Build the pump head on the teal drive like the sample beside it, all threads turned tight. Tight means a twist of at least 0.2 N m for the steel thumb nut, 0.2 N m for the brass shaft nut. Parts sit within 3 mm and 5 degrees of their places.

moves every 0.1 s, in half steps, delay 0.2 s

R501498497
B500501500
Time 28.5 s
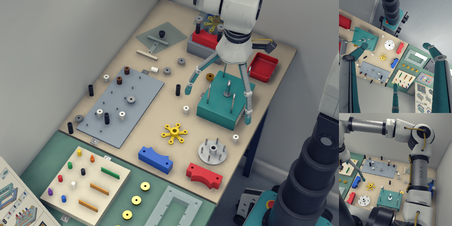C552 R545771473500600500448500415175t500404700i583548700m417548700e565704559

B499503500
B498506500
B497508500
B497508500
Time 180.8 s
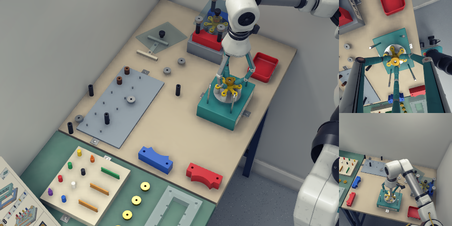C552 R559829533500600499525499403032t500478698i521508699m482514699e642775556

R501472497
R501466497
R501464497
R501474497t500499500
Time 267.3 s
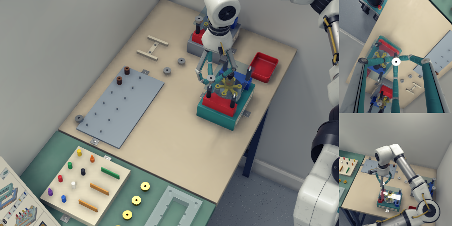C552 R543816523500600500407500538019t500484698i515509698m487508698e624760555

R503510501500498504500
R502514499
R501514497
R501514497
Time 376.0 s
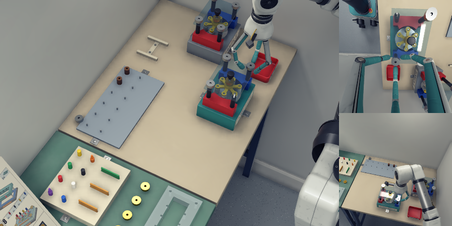C552 R575821542500600500444500583036t500476699i521512699m478512700e657778553

R501496497500522500500t500504500i496498500m505497500
R501496497500534500500t500505500i495497500m504497500
R501498497500568500500t500506498i493496498m505496498
R501498497500604500500t500512496i486492495m513492495
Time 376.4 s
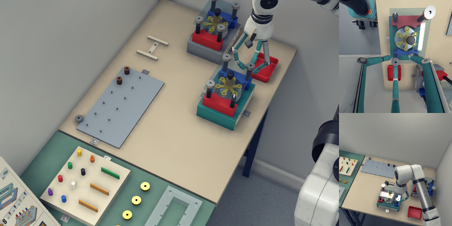C552 R575821542500600500447500585030t500479700i518511700m482511700e658777553

R501498497500630500500t500513495i482490492m517490493
R501498497500640500500t500512496i481491493m517489493
R501496497500644500500t500510497i483494494m514490494
R501496497502646499500
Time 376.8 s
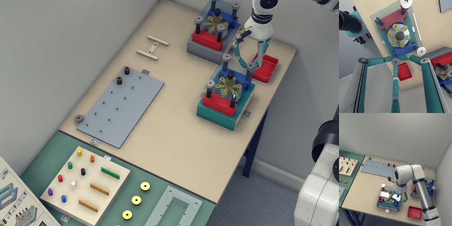C552 R575821542500600500494500600020t500484698i516507699m486509699e658777553

R503496496502648499500i482494494
R502496495502648499500t500511497i481494494m515489494
R503496496500648500500i482495494m514490494e508492498
R502496495500646500500t500513496i480493493m517488493
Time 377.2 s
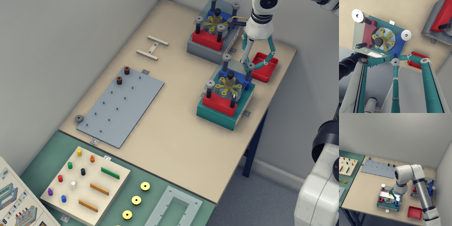C552 R575821542500600500568500573020t500484698i515507699m486509699e658777553

R502496495500646500500t500515495i477492492m519487492
R502498495500646500500t500516494i475491490m522486491
R502498495500648500500m521486491
R502496495500648500500
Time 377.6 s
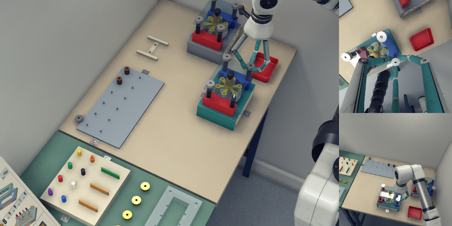C552 R575822542500600500600500499020t500484698i515507699m486509699e658777553

R502496495500648500500
R502496495500646500500
R501496493500646500500
R499496494500646500500
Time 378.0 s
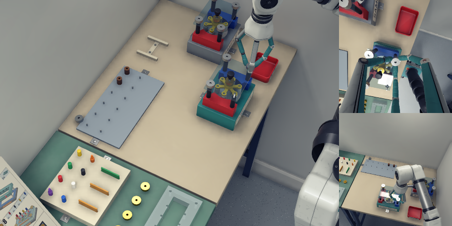C552 R575822542500600500567500426019t500484698i515507699m486509699e658777553

R499496494500648500500
R499496494500648500500e506496499
R500496496500646500500
R500496496500646500500
